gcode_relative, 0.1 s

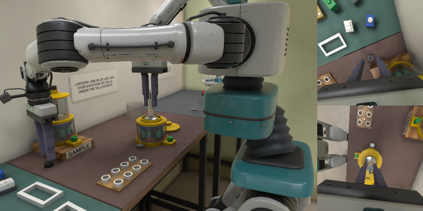R 373 1 155, 0 0 -100, 100 0 0, 23. L 560 327 45, 0 0 -100, 96 -26 0, 47. Base. Camera -83 740 367, 48 -84 -25, -87 -49 -2

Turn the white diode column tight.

T1 G91 G1 X0.0 Y0.0 Z0.0 A0.0 B0.0 C11.4 S34.3
